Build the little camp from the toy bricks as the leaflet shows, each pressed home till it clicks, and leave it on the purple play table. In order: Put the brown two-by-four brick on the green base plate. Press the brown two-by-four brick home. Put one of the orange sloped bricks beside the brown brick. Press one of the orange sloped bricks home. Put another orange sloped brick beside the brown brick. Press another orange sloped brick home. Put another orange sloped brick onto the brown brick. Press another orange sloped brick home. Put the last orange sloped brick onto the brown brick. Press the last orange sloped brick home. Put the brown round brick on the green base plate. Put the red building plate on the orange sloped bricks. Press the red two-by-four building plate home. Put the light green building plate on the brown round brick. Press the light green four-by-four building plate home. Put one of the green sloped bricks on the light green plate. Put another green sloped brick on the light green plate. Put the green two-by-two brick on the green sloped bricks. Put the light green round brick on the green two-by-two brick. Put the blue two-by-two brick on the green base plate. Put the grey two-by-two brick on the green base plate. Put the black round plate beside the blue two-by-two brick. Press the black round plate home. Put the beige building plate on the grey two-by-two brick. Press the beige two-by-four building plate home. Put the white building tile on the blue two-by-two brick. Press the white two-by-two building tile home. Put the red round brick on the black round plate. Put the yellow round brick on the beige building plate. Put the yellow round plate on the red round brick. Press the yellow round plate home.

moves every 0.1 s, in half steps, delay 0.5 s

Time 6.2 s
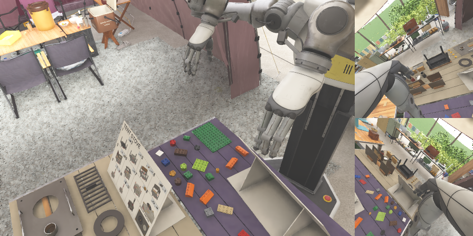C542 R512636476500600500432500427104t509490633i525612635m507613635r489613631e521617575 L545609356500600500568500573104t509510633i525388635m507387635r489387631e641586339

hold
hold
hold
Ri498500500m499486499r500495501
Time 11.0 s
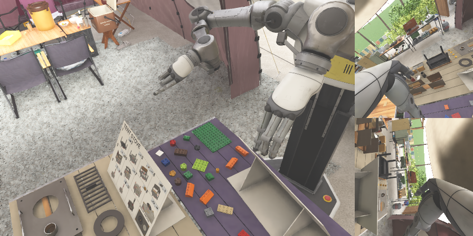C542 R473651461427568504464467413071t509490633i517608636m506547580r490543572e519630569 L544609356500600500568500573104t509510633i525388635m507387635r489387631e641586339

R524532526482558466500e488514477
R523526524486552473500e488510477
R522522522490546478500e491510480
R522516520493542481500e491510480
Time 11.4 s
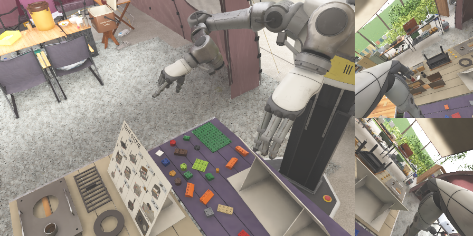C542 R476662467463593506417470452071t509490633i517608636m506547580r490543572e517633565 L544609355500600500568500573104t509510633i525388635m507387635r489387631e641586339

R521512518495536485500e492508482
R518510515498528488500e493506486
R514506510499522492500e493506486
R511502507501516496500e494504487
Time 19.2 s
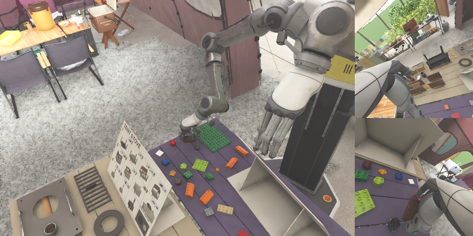C542 R497749487500600500400500493039t512512634i516586636m507548568r489547560e534661566 L545609356500600500568500573104t509510633i525388635m507387635r489387631e641586339

R573524557499468498500t501518498e531478536
R556534546499476498500t501518498e530494526
R535538528498486501500t501518498e523510511
R515534512498494501500t501518498e515520499
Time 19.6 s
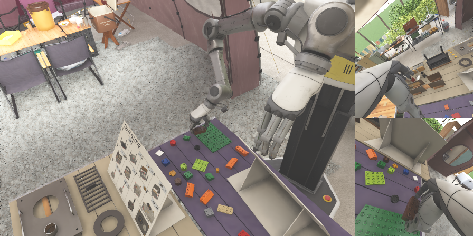C542 R510746498500600500406500467039t512512634i516586636m507548568r489547560e537648579 L544609356500600500568500573104t509510633i525388635m507387635r489387631e641586339

R505520502t501518498e505514496
Rt501518498e499506498
Rt501518498
Rt500518498
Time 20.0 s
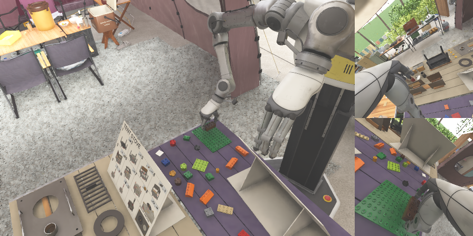C542 R524752509500600500415500448039t512512634i516586636m507548568r489547560e544642587 L545609356500600500568500573104t509510633i525388635m507387635r489387631e641586339

Rt500518498
Rt500518498
R500498500t500518498
Rt500518498
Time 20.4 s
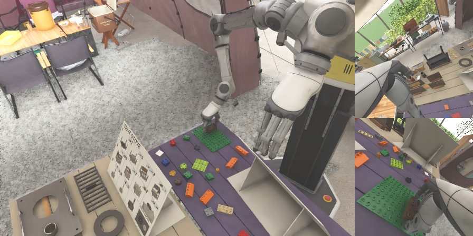C542 R525755510500600500415500447039t512512634i516586636m507548568r489547560e546645587 L544609355500600500568500573104t509510633i525388635m507387635r489387631e641586339

Rt500518498
Rt500518498
Rt500518498
Rt500518498
R502500499t500518498
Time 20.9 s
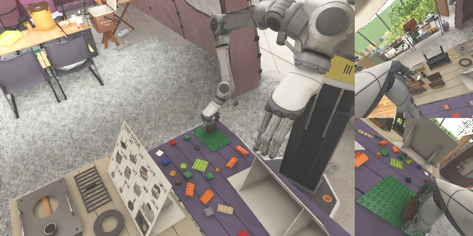C542 R525755510500600500415500447039t512512634i516586636m507548568r489547560e546645587 L544609356500600500568500573104t509510633i525388635m507387635r489387631e641586339

R502504499502500499500t500518498
R503508501t500518498
R503508501t500518498
R501506502t500518498
R498502501t500518498
R497498497t500518498
R500498494t500518498
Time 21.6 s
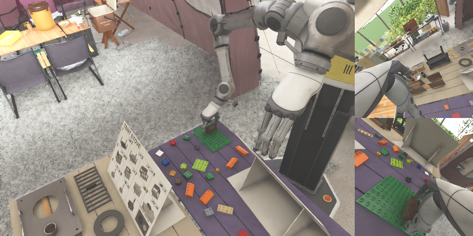C542 R524756510500600500415501447039t512512634i516586636m507548568r489547560e546645587 L544609356500600500568500573104t509510633i525388635m507387635r489387631e641586339

R506498494t500518498
R510498499t500518498
R508498506t500518498
R503498509t500518498
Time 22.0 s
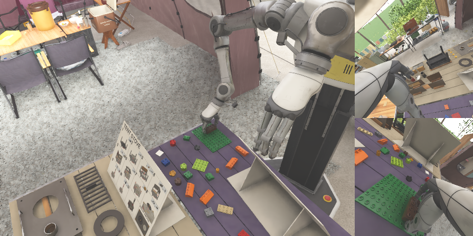C542 R524758510500600500415501447039t512512634i516586636m507548568r489547560e546646586 L544609356500600500568500573104t509510633i525388635m507387635r489387631e641586339

Rt500518498
R499498498t500518498
Rt500518498
R501498497t500518498
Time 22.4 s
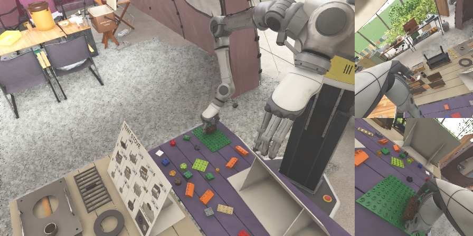C542 R525758509500600501415501447039t512512634i516586636m507548568r489547560e546647586 L544609355500600500568500573104t509510633i525388635m507387635r489387631e641586339

Rt500518498i502482497
Rt499518498
Rt500518498
R502500499t499518498
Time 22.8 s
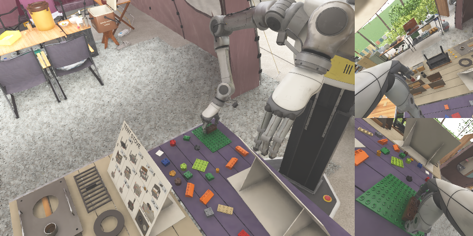C542 R524758510500600500415501447039t512512634i516586636m507548568r489547560e546647587 L544609356500600500568500573104t509510633i525388635m507387635r489387631e641586339

R502502499t499518498
R503502501t499518498
R503500503t499518498
R501498504t499518498
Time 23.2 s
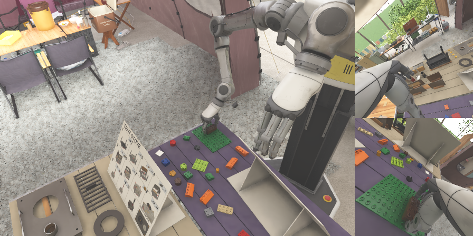C542 R524758510500600500415501447039t512512634i517586635m507548568r489547560e546647586 L544609356500600500568500573104t509510633i525388635m507387635r489387631e641586339

R496498501t499518498
R495498498t499518498
R500498494t499518498
R508498493t499518498
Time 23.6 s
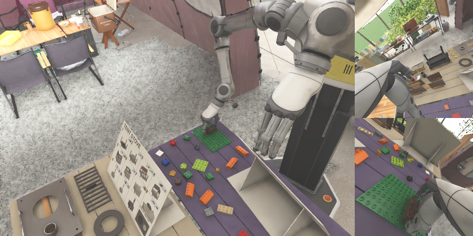C542 R524758510500600500415501447039t512512634i517586635m507548568r489547560e547647586 L544609356500600500568500573104t509510633i525388635m507387635r489387631e641586339

R512498498t499518498
R510498505t499518498
R503498509t500518498
R498498507t500518498
